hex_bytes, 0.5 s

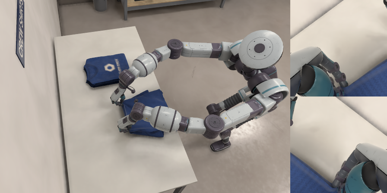R -88 1445 944, 25 96 8, -89 26 -37, 0, tips 14 58 150, 29 64 154, 4 73 156. L -28 1446 742, 25 97 7, 94 -26 22, 0, tips 23 -54 151, 38 -65 154, 6 -69 153. Base. Camera 1509, 5 82 57, 100 -6 0

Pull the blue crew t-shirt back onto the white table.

7E98E5891800800800FFF8008008008008008008008008007F5713893800800800FFF800800800800800800800800800800800800
